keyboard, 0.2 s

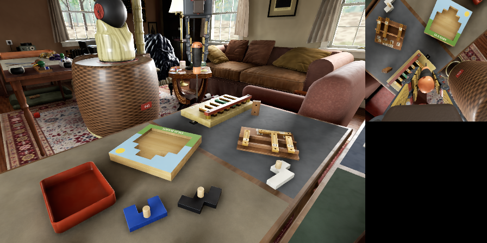R 50 91 739, 1 100 0, -100 1 -1, 35. Camera 348, -1 43 90, 100 1 0

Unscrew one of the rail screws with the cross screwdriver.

> d6 r1 s6 e21 x9
